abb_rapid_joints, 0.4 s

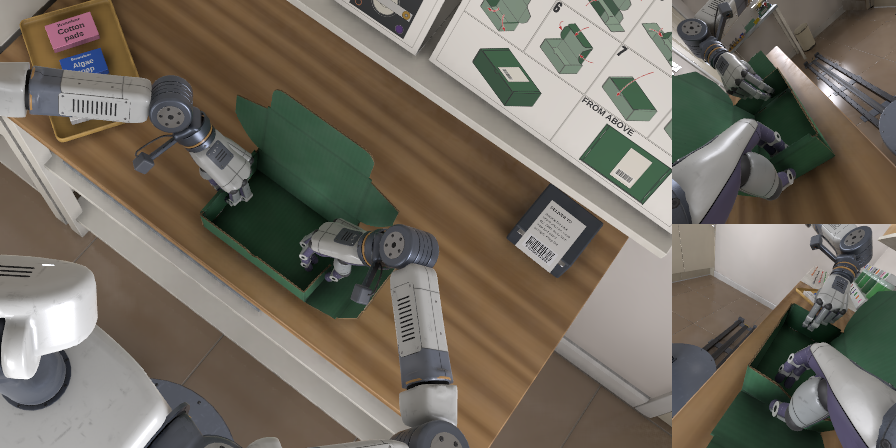R joints 51 40 -65 88 102 -71 -54, 472 -116 907, -22 6 -97, -3 100 7, 23, tips 14 26 124, 23 63 125, 5 64 125, -10 42 58, -22 40 53. L joints 60 45 -81 99 95 -51 -47, 483 101 906, 1 -3 -100, -3 100 -3, 4, tips 15 -36 123, 22 -55 123, 6 -56 123, -10 -44 55, -22 -42 51. Torso joints 777. Base. Camera 64 -320 2385, 31 15 -94, 60 -80 7
T_ROB_R: MoveAbsJ [50.9,40.4,-64.9,88.1,102.0,-70.7,-54.0], vmax, fine, tool0;
T_ROB_R: g_MoveTo 22.9;
T_ROB_R: Set_thumb [14.4,26.0,124.1];
T_ROB_R: Set_index [23.3,63.4,125.1];
T_ROB_R: Set_middle [4.8,64.3,124.9];
T_ROB_R: Set_ring [-9.9,41.5,57.9];
T_ROB_R: Set_little [-21.8,40.4,52.7];
T_ROB_L: MoveAbsJ [60.0,45.4,-80.6,98.5,94.9,-50.8,-47.3], vmax, fine, tool0;
T_ROB_L: g_MoveTo 4.3;
T_ROB_L: Set_thumb [15.2,-36.3,123.2];
T_ROB_L: Set_index [22.4,-55.4,123.2];
T_ROB_L: Set_middle [6.1,-55.9,122.6];
T_ROB_L: Set_ring [-10.0,-43.6,54.9];
T_ROB_L: Set_little [-21.7,-41.6,50.8];
Set_torso [776.7];
Set_base [0.0,0.0,0.0];

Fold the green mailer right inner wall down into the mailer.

T_ROB_R: MoveAbsJ [54.4,45.1,-62.1,98.4,98.6,-69.2,-46.2], vmax, fine, tool0;
T_ROB_R: g_MoveTo 38.6;
T_ROB_R: Set_thumb [15.3,18.9,124.0];
T_ROB_R: Set_index [23.2,72.0,125.3];
T_ROB_R: Set_middle [5.2,72.7,124.7];
T_ROB_R: Set_ring [-9.9,41.4,63.5];
T_ROB_R: Set_little [-20.8,39.1,57.6];
T_ROB_L: MoveAbsJ [59.1,44.9,-80.9,97.4,95.5,-50.7,-47.8], vmax, fine, tool0;
T_ROB_L: g_MoveTo 0.0;
T_ROB_L: Set_thumb [17.5,-56.7,114.9];
T_ROB_L: Set_index [21.7,-50.8,121.4];
T_ROB_L: Set_middle [5.4,-51.3,120.4];
T_ROB_L: Set_ring [-10.1,-42.8,56.2];
T_ROB_L: Set_little [-21.3,-41.6,50.7];
Set_base [0.1,-0.2,0.0];
